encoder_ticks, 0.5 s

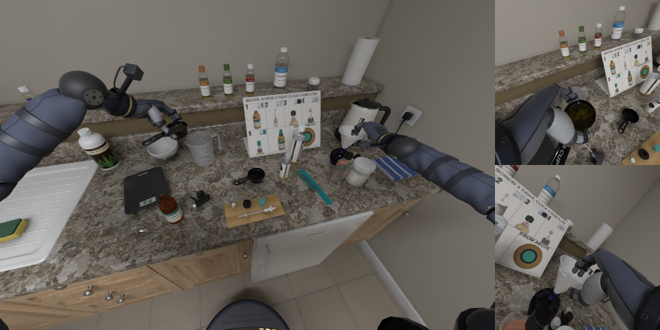R joints 57 70 -63 83 30 -20 53, 685 -495 1100, 56 -5 -82, 82 -7 57, 29, tips 15 25 125, 24 69 125, 7 69 125, -10 41 66, -21 39 60. L joints 76 55 -57 101 78 -68 55, 600 202 1223, 2 -50 -86, -100 -4 0, 59, tips 15 -9 124, 24 -84 126, 6 -82 125, -10 -42 58, -22 -40 53. Torso joints 801. Base. Head -3 45. Camera 132 -4 1515, 71 -4 -71, -5 -100 0
2691,2848,1330,2993,2387,1824,2654,29,15,25,125,24,69,125,7,69,125,-10,41,66,-21,39,60,2917,2679,1403,3198,2932,1279,2675,59,15,-9,124,24,-84,126,6,-82,125,-10,-42,58,-22,-40,53,801,0,0,2048,2016,2559

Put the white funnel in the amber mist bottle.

2690,2848,1330,2993,2387,1824,2655,12,15,34,124,24,61,125,7,59,125,-10,41,65,-21,39,59,2917,2679,1403,3198,2932,1279,2675,44,15,-16,124,23,-80,126,6,-79,125,-10,-42,57,-21,-40,53,801,0,0,2048,2016,2559
